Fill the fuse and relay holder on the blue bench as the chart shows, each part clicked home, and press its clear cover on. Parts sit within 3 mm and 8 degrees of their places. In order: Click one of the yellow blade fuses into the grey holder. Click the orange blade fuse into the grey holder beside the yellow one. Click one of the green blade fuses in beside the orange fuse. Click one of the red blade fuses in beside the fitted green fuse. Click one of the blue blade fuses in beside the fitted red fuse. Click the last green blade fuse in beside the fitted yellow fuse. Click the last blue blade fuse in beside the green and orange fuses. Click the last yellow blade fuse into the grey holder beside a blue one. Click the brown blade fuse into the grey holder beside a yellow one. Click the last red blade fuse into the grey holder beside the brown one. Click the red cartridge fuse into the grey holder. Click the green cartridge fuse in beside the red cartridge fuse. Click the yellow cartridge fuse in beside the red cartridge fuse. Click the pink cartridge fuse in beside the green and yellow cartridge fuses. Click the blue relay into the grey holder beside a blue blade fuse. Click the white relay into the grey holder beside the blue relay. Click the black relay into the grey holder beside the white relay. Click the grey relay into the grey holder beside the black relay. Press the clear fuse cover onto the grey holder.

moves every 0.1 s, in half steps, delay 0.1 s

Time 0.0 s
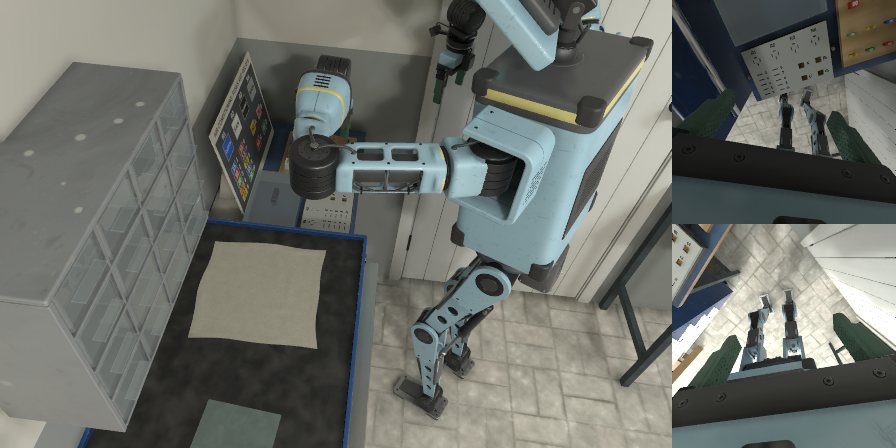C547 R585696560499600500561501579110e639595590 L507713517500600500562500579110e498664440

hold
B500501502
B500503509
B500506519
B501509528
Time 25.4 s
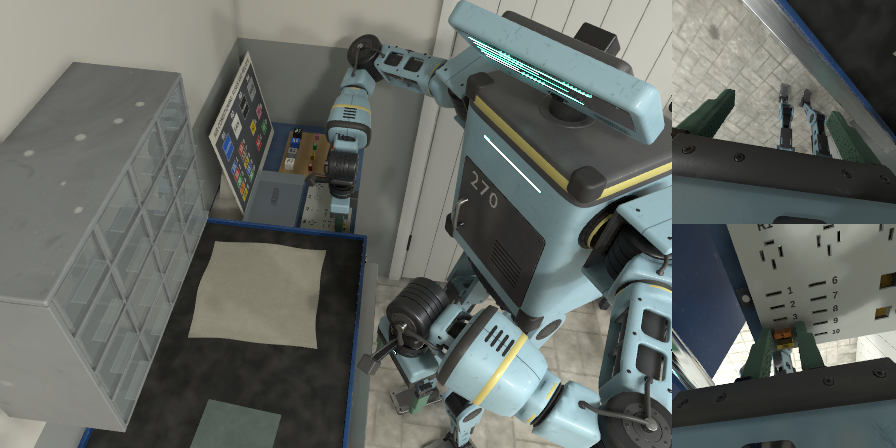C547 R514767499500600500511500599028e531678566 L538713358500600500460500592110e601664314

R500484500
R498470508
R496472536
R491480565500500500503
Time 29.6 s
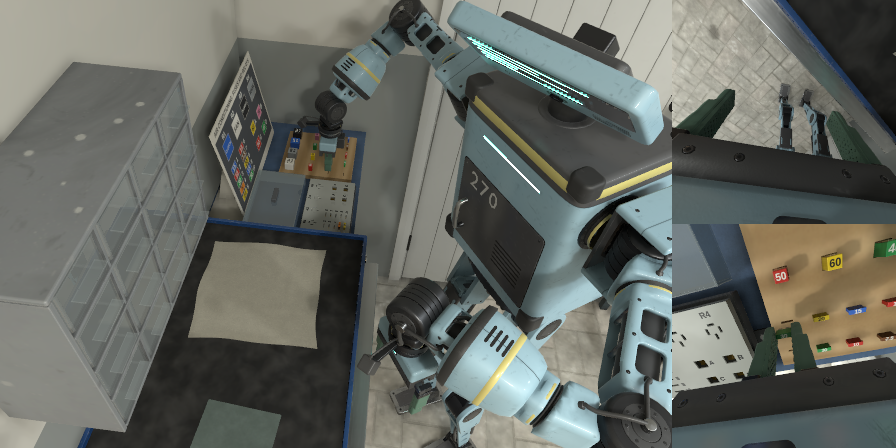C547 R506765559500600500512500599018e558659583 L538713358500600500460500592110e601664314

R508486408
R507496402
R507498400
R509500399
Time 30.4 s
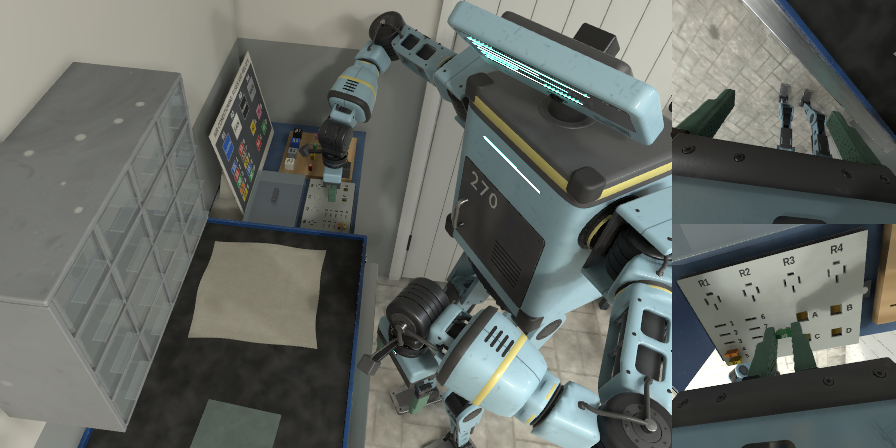C547 R509761516500600500511500599018e540670574 L538713358500600500460500592110e601664314

R506506422
R503508442
R504514464
R503512484
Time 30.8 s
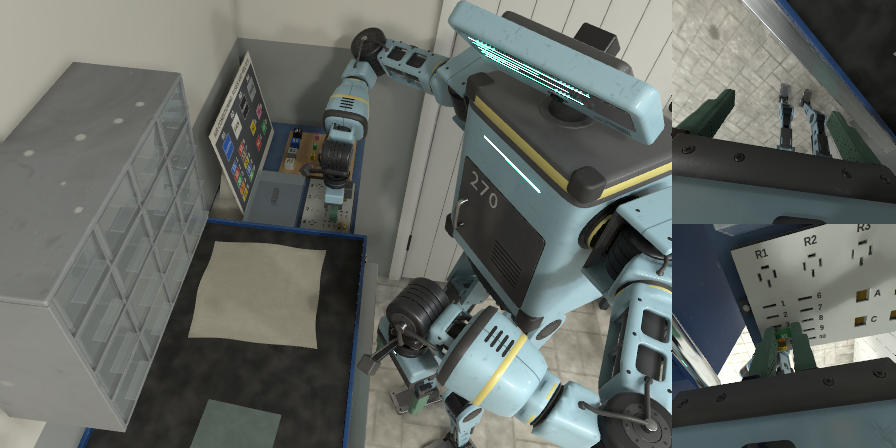C547 R510763500500600500511500599018e531676566 L538713358500600500460500592110e601664314

R500506496
hold
R500500500
hold
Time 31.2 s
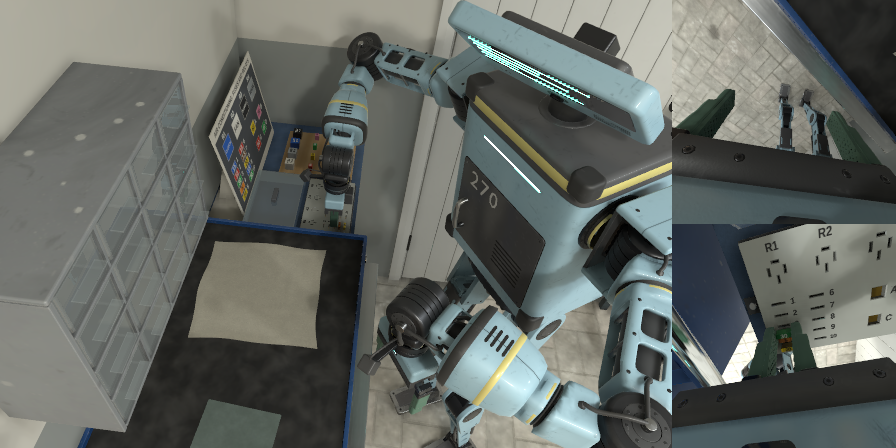C547 R510764499500600500511500599018e531676566 L538713358500600500460500592110e601664314

hold
R500502500
R500504500
R500508500
R500508500
R500510500
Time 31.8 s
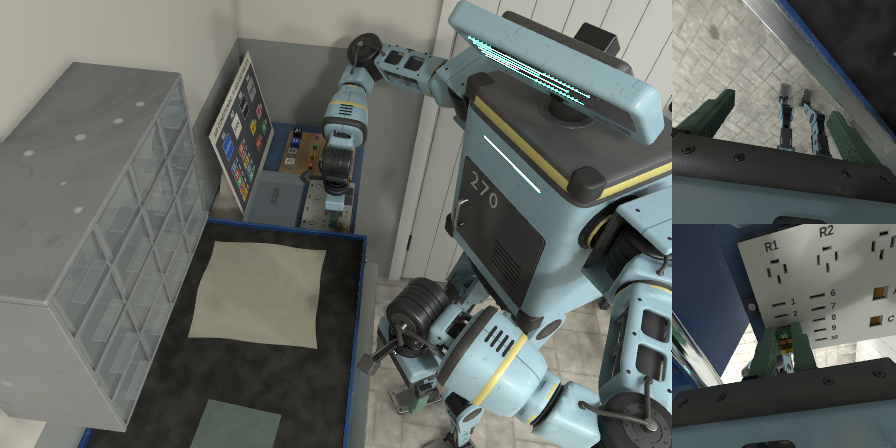C547 R510765499500600500511500599018e531677566 L538713358500600500460500592110e601664314

R500510500
R500512500
R500516502
R500518502
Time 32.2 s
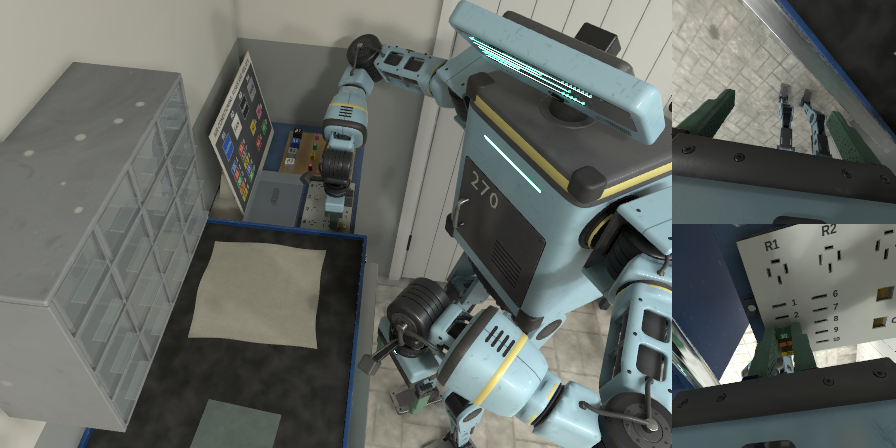C547 R510766499500600500511500599018e530677565 L538713358500600500460500592110e601664314

R500522502
R500520502
R500512502
R500506502
R500500502
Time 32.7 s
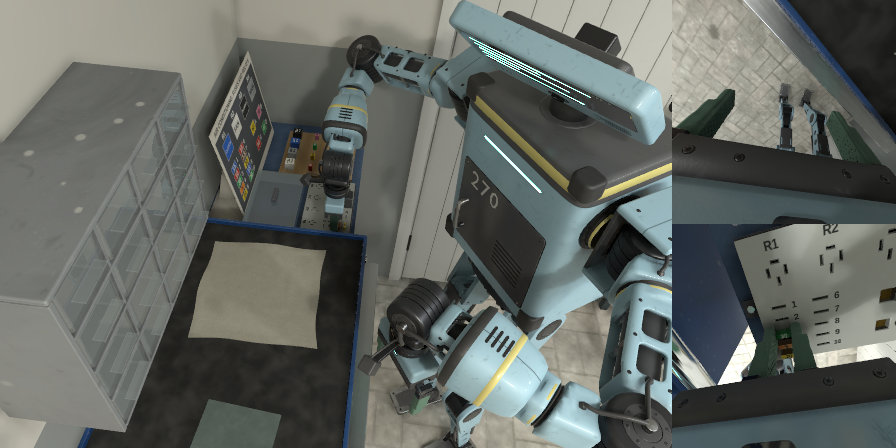C547 R510767499500600500511500599018e530678565 L538713358500600500460500592110e601664314

R500498500
hold
hold
hold
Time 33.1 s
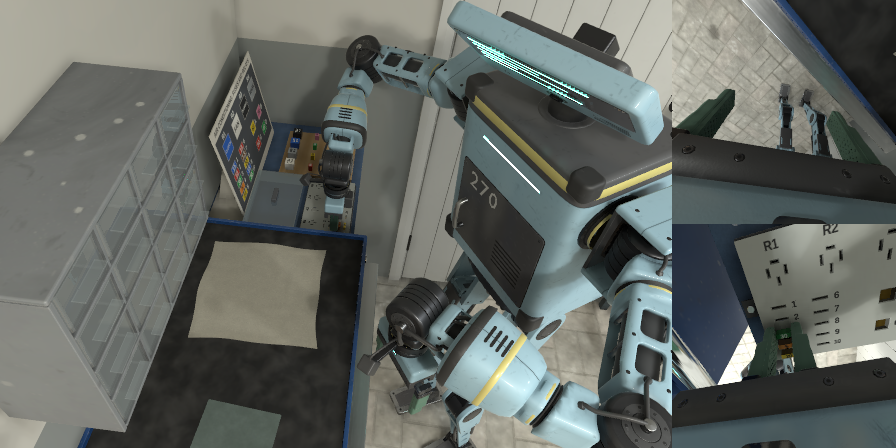C547 R510767499500600500511500599018e530678565 L538713358500600500460500592110e601664314

R500498500500500500510
hold
hold
hold
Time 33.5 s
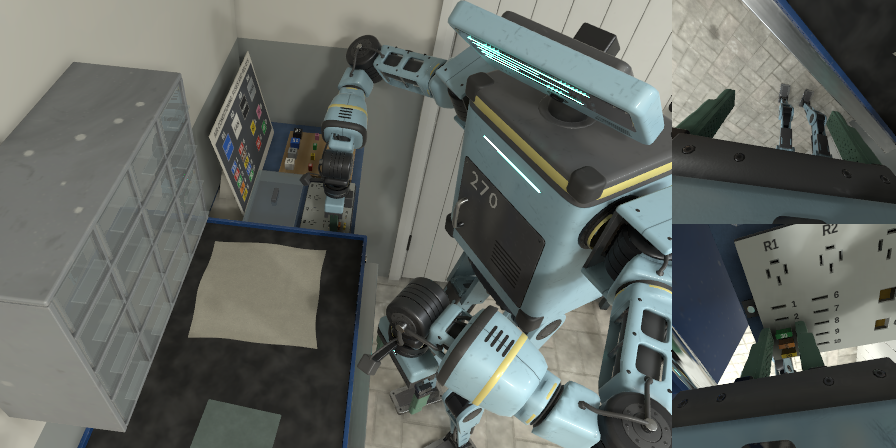C547 R510767499500600500511500599028e530678565 L538713358500600500460500592110e601664314

R500498502
R500484504
R503470512
R506472542
R509482572500500500503
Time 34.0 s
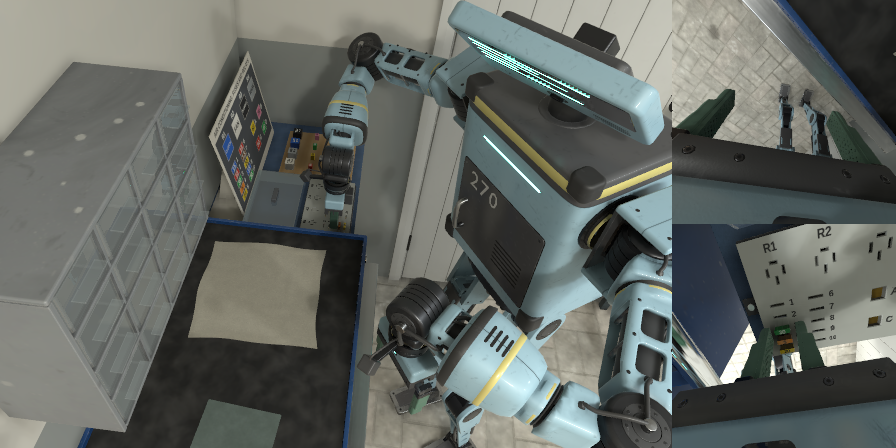C547 R511763501500600500511500599028e534674569 L538713358500600500460500592110e601664314

R511490596
R513496605
R513500607
R511500610
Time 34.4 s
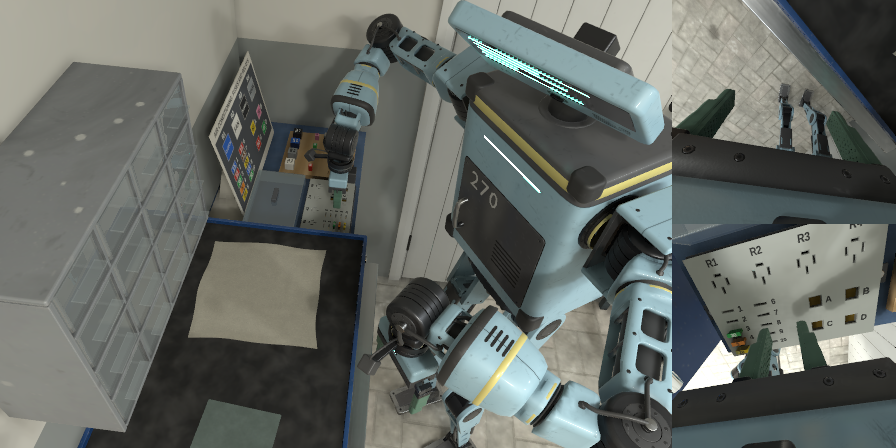C547 R513761522500600500511500599031e549664580 L538713358500600500460500592110e601664314

R511500608
R513502609e565464523
R513500609e561470517
R511500608e555468513
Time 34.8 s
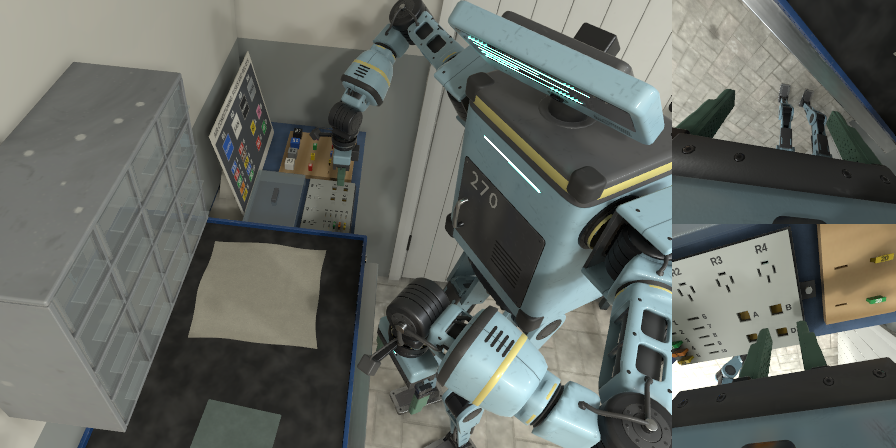C547 R516761546500600500511500599031e563656585 L538713358500600500460500592110e601664314

R513502609e544472508
R511502610e538478506
R511508602e524488503
R510518590e512496501
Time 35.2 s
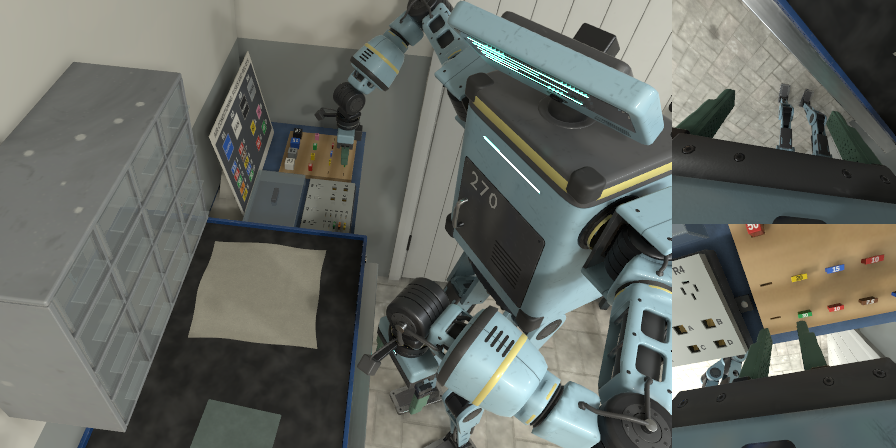C547 R519761569500600500511500599031e571651586 L538713358500600500460500592110e601664314

R507526564
R502526534502502500500
R501518514
R500508504
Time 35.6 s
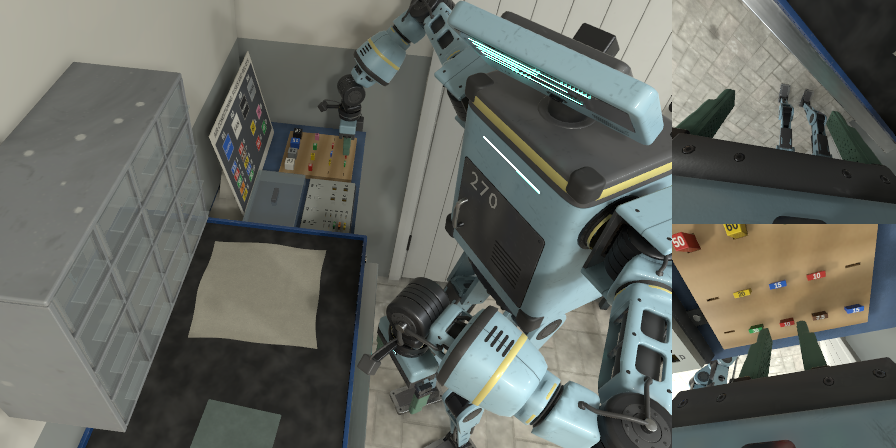C547 R520766580500600500512500599031e570652586 L538713358500600500460500592110e601664314

hold
hold
R502510500
R502520500
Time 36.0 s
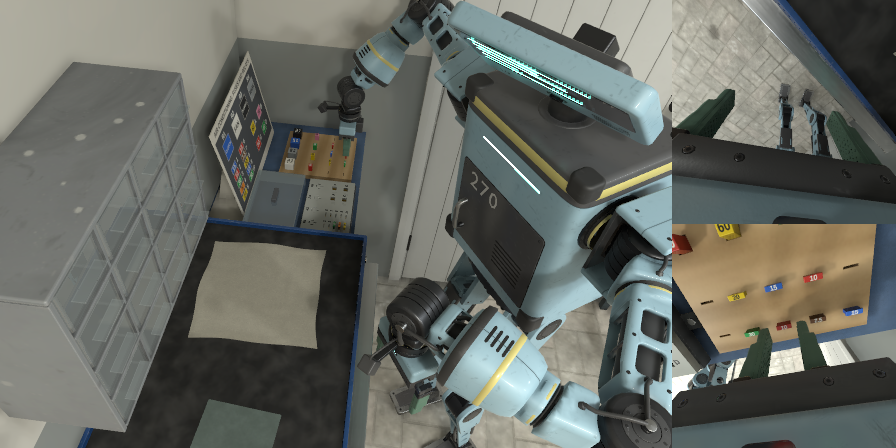C547 R520767581500600500512500599031e569653586 L538713358500600500460500592110e601664314

R500522500
R500518500
R502512500
hold
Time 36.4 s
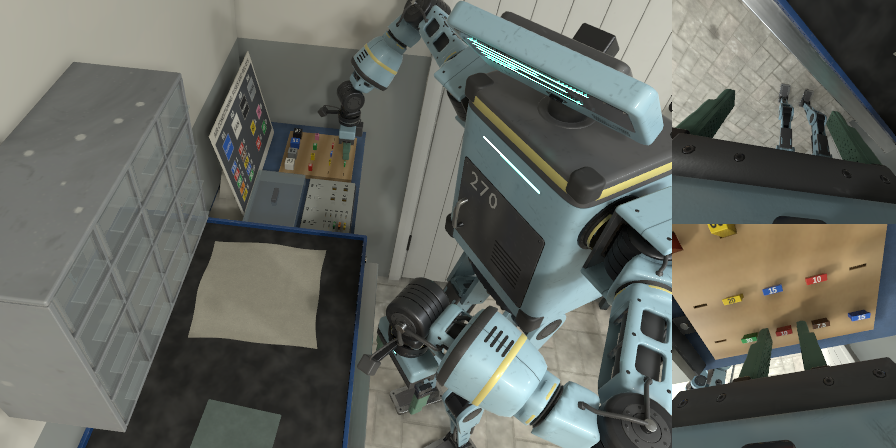C547 R520771581500600500512500599031e567654585 L538713358500600500460500592110e601664314

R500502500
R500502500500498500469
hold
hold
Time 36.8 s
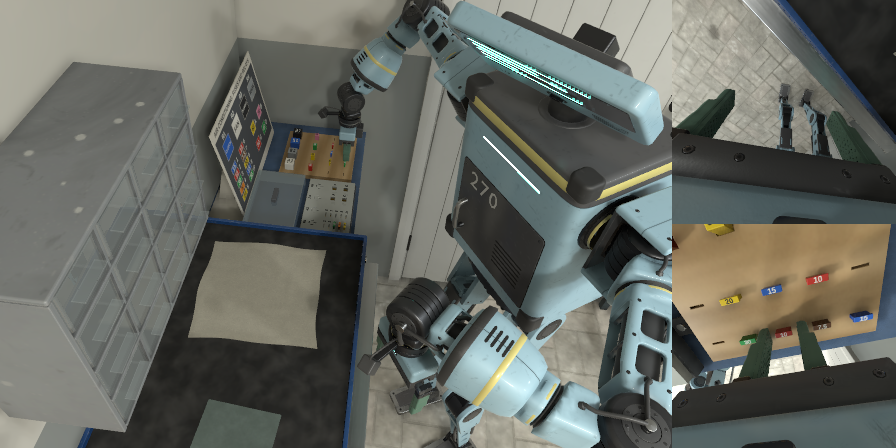C547 R521772581500600501511499599022e566655585 L538713358500600500460500592110e601664314

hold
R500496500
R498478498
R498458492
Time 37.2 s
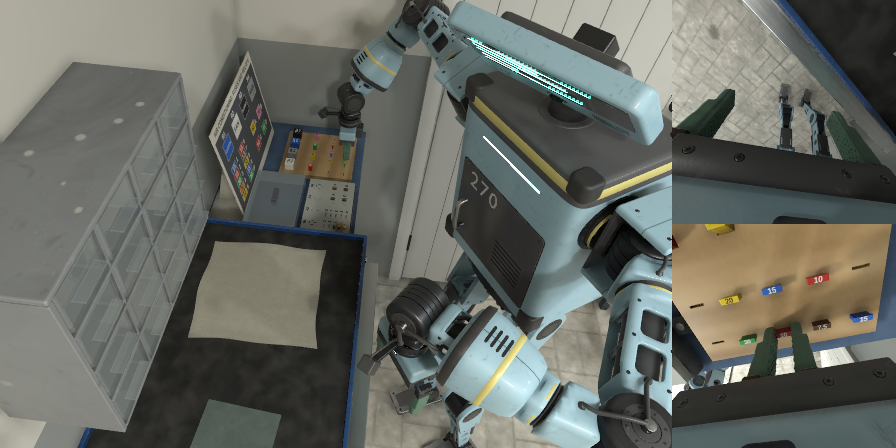C547 R521771581500600501511499599018e567654585 L538713358500600500460500592110e601664314

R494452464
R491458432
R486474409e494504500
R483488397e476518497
